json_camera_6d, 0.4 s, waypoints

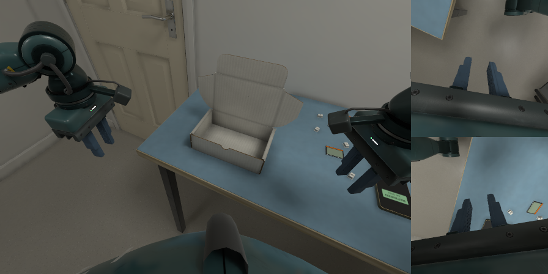R 271 78 359, 0 69 72, -10 -72 69, 28. L -228 18 428, -1 70 71, -24 69 -68, 28. Base. Head 4 46. Camera 460, 0 -70 -72
{"right": {"position": [0.271, 0.078, 0.359], "rotation": [-0.995, 0.069, -0.070, -0.098, -0.721, 0.685], "gripper": 0.028}, "left": {"position": [-0.228, 0.018, 0.428], "rotation": [0.970, 0.178, -0.163, -0.241, 0.692, -0.680], "gripper": 0.028}, "base": [0.000, 0.000, 0.000], "head": [0.072, 0.802]}

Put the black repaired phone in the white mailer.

{"right": {"position": [0.270, 0.078, 0.360], "rotation": [-0.995, 0.069, -0.070, -0.098, -0.722, 0.685], "gripper": 0.028}, "left": {"position": [-0.228, 0.018, 0.428], "rotation": [0.970, 0.179, -0.162, -0.241, 0.691, -0.681], "gripper": 0.028}, "base": [-0.003, -0.053, 0.190], "head": [0.072, 0.802]}
